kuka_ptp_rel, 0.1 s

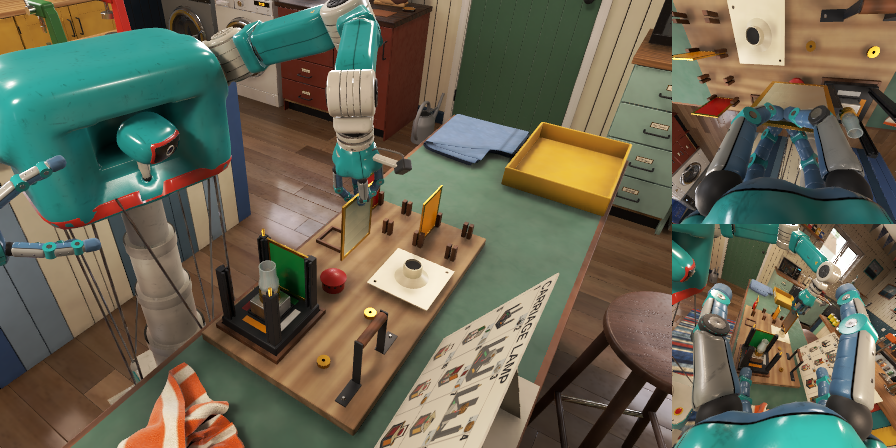R joints 35 45 5 103 128 -80 62, 416 -215 1273, -4 100 -7, 96 2 -26, 126, tips 0 -73 123, 72 0 123, 0 72 123, -72 0 123. L joints 107 47 -96 78 -70 93 17, 515 222 1149, -6 20 -98, 85 -50 -15, 3, tips 0 8 122, 9 0 122, 0 -8 122, -8 0 122. Torso joints 531. Camera 1014 -299 1628, -59 54 -60, 67 74 2

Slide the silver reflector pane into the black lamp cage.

R: PTP_REL {A1 0.08, A2 0.04, A3 0.03, A4 0.00, A5 0.04, A6 0.00, A7 0.09}
L: PTP_REL {A1 1.15, A2 -2.68, A3 0.42, A4 -1.47, A5 1.11, A6 0.70, A7 1.47}
L: GRIP(0.0)
